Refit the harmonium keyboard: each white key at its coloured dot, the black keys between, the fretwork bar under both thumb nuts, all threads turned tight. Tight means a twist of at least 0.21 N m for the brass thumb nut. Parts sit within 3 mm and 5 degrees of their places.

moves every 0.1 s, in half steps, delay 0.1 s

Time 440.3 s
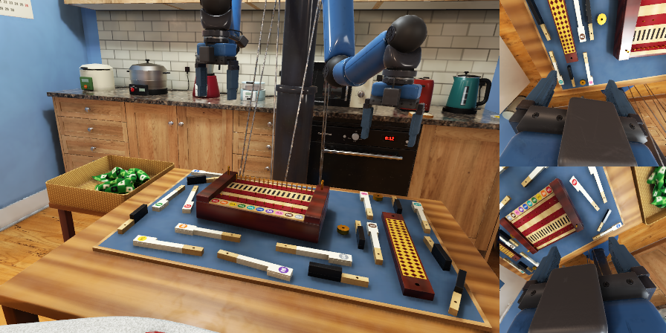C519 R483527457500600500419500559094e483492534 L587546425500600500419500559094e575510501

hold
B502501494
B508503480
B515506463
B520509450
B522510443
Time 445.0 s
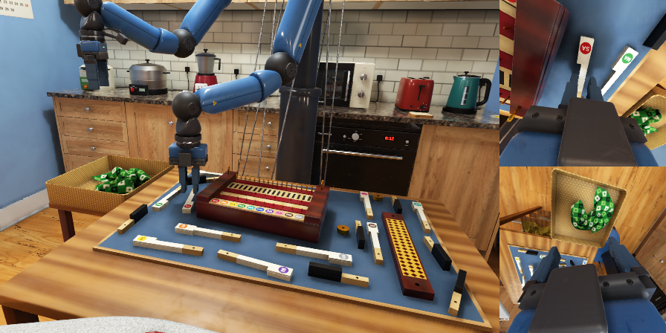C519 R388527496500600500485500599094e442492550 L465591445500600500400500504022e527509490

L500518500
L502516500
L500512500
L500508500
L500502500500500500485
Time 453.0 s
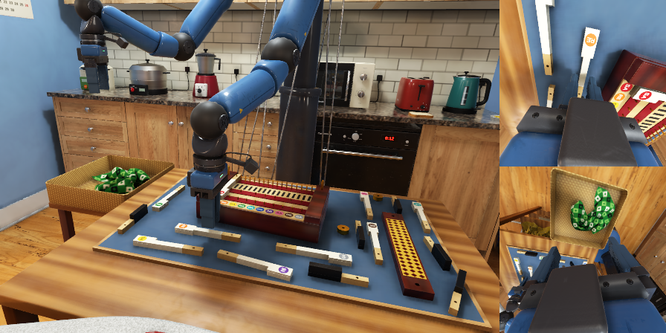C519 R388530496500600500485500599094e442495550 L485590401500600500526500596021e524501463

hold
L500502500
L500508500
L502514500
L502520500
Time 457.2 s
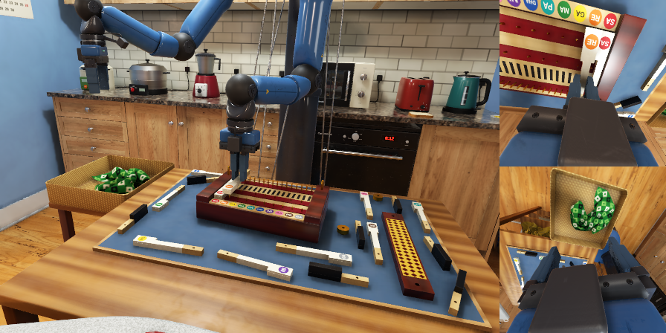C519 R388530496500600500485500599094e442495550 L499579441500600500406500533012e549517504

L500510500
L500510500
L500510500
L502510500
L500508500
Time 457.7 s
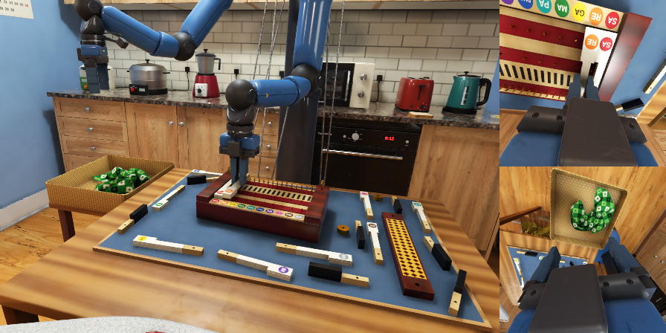C519 R388530496500600500485500599094e442495550 L499582441500600500406500533012e549517503

L500506500
hold
L500502502500500500510
L500500502500500500505
hold
hold
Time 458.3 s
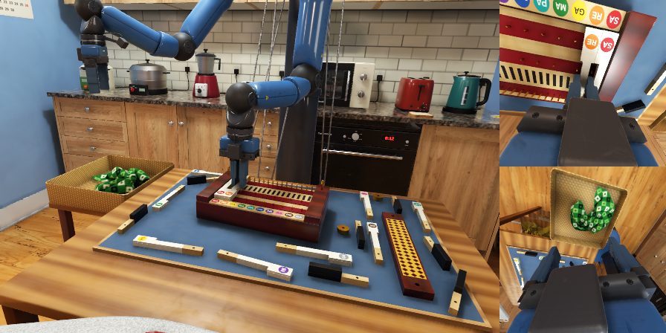C519 R388530496500600500485500599094e442495550 L499584441500600500406500533012e548517503

hold
hold
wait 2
L502490500
L500480498
L490480486500510500500
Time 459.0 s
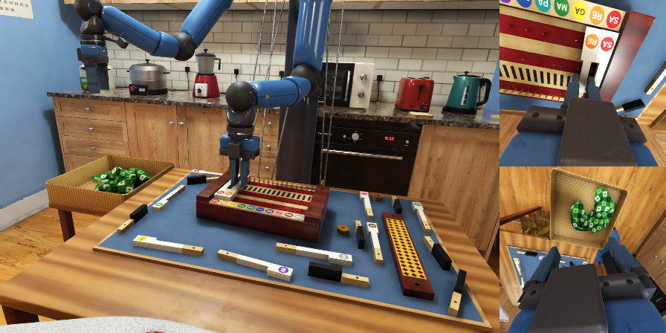C519 R388530496500600500485500599094e442495550 L499582441500600500406500533017e549517504

L481482468500524500505
L465480439500546500500
L447470413500566500500
L438456397500578500500
L434444391500584500500
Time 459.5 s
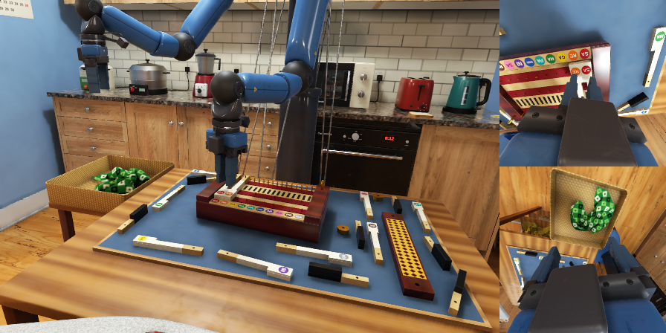C519 R388530497500600500485500599094e442495550 L489575425500600500427500569022e540515492

L434440391500584500500
L434438391500584500500
L438448399500580500500
L443462407498572500500
L457478429498554500500
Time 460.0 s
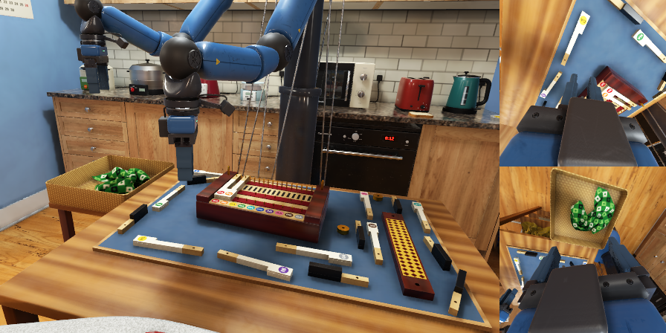C519 R388530496500600500485500599094e442495550 L471560396500600501497499600022e519498463

L473490454500536502500
L488498480500518502500
L498500496498506500500
hold
hold
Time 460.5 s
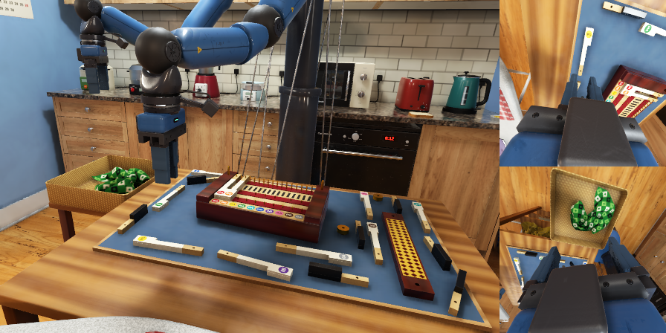C519 R388530496500600500485500599094e442495550 L465558387500600500521500598022e511484451

hold
R500506500e502508502 L500506500e500506500
R500518500e502520502 L500518500e500518500
R500532500e500534500 L500532500e500532500
R500542500e502542500 L500544500e500540498
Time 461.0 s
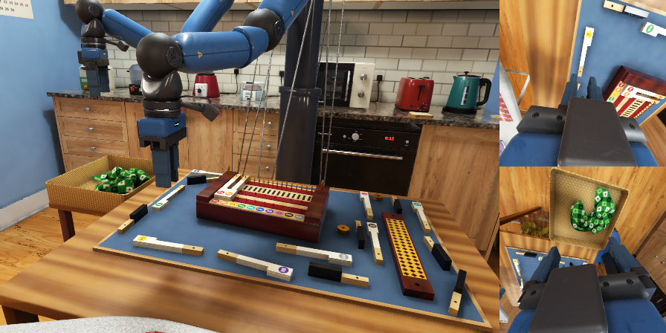C519 R388533496500600500485500599094e442497550 L466561387500600500521500598022e511486451

R500552500e502546502 L500552500e498540498
R500550500e502544502 L500548498e500538498
R500540500e502542502 L500540500e500540500
R500536500e500540500 L500536500e502542500
R502538502e500542500 L502540502e500542500
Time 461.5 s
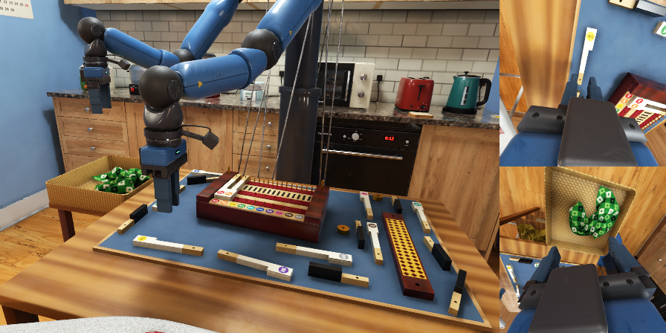C519 R388546496500600500485500599094e442508550 L465575387500600500521500598022e511497451

R502542502e502542502 L502542502e500540500
R500538500e500540500 L500538500e500540500
R500538500e500540500 L500538500e500542500
R500540500e500542500 L500540500e500542500
R500534500e500540500 L500534500e502544502
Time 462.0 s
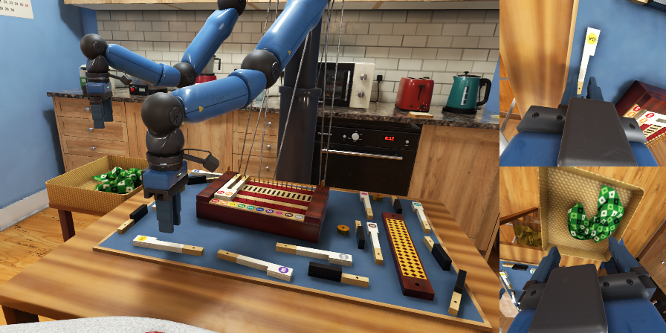C519 R388558496500600500485500599094e442520550 L466586387500600500521500598022e511509451

R500520500e498534498 L500520500e502540502
hold
hold
hold
hold
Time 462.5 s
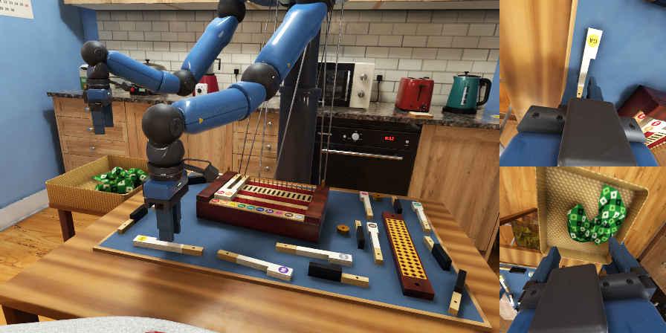C519 R388561496500600500485500599094e442526550 L465590387500600500521500598022e511516451

hold
R500502500 L500510500
L502518500
L502520500
L502522500
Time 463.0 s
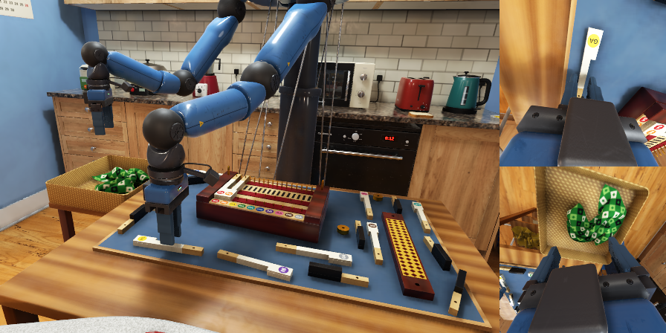C519 R388562496500600500485500599094e442526550 L466593387500600500521500598022e511515451

L500520502
L500514502
L500508500
hold
hold
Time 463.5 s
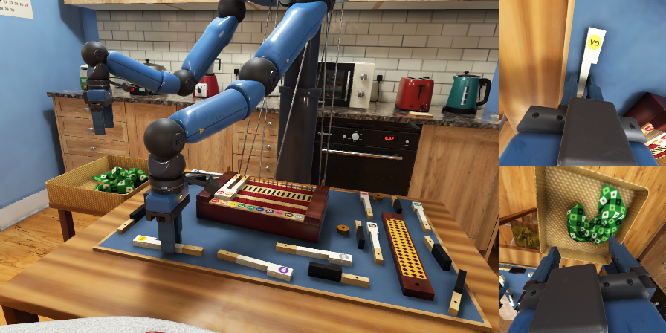C519 R388562496500600500485500599094e442526550 L466597387500600500521500598022e510513449

L500500500500500500485
hold
hold
hold
hold
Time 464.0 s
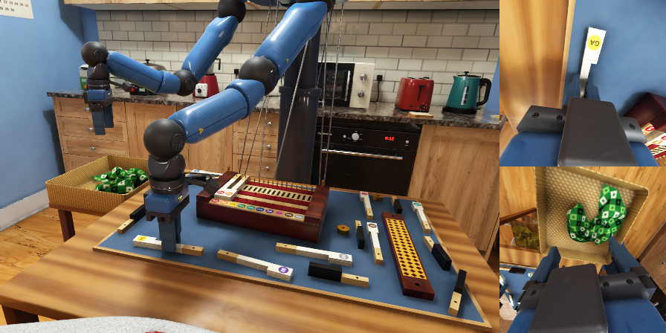C519 R388562496500600500485500599094e442526550 L466597387500600500521500598013e510513449

hold
L502500502
hold
hold
L500500500
hold
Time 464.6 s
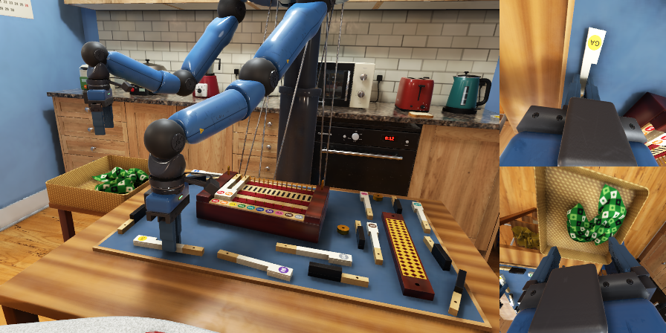C519 R388562496500600500485500599094e442526550 L466597387500600500521500598013e510513449

hold
R500498500 L500498500
R500490500e502490502 L500490500e500490500
R500474500e502474502 L500474500e500472500
R502458502e500462500 L500458500e502464500
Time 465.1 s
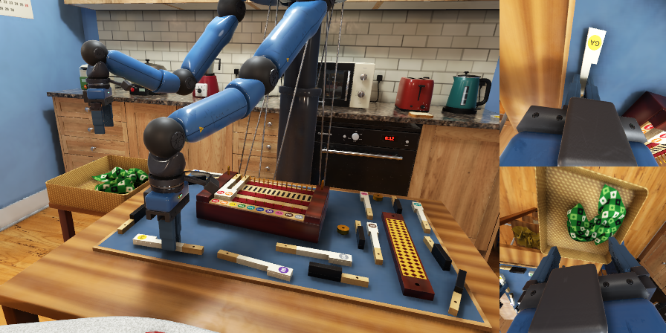C519 R388560496500600500485500599094e442526550 L466595387500600500521500598013e510512449

R502450502e500460500 L502450502e504468504
R502452502e500460500 L502452502e504468504
R500458500e500460500 L500456500e502462502
R500470500e502462502 L500468500e498456496
R500484500e504474504 L500484500e496460494
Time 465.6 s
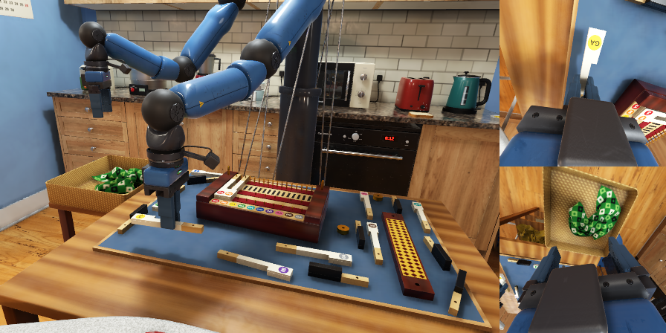C519 R388548496500600500485500599094e442515550 L466583387500600500521500598013e510503450

hold
hold
hold
hold
L510486512500490500500
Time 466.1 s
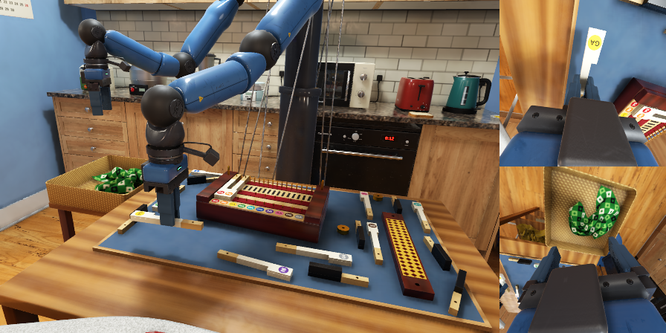C519 R388547496500600500485500599094e442511550 L466582387500600500521500598013e510498449

L522476528500478500500
L535478547500464500500
L545484561500452500500
L555490573500444500500
L565494587502432500500
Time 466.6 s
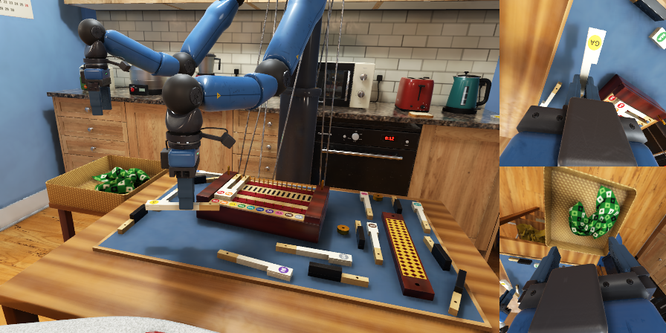C519 R388547496500600500485500599094e442511550 L474577398500600499490501599013e519514462

R500500500 L573498595502424500500
L574500599502422500500
L574502599502422500500
L574502599500422500500
L569500591500428498500
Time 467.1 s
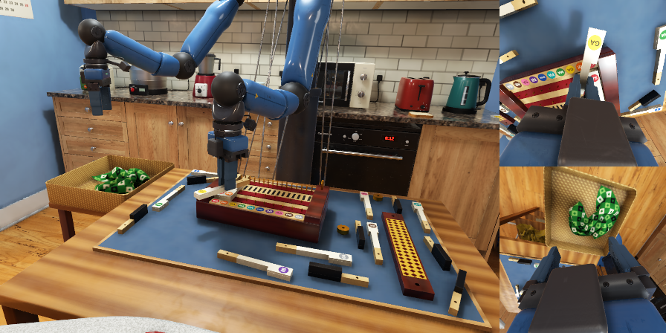C519 R388547496500600500485500599094e442511550 L494577424499600499427500568013e538530487

L555502573502442498500
L537504551502460500500
L520504526502480500500
L508502508500492500500
hold
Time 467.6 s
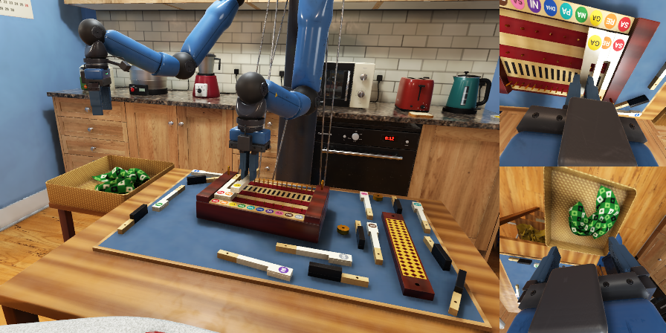C519 R388547497500600500485500599094e442511550 L506577439500600500406500534013e549534504

hold
hold
hold
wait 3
L500500500
L500502500
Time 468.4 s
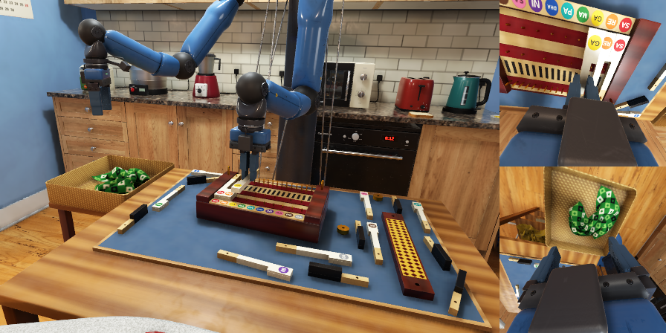C519 R388547496500600500485500599094e442511550 L506577438500600500406500534013e549534504

L500506500
L500508500
L500510502
L500510502
L500510500
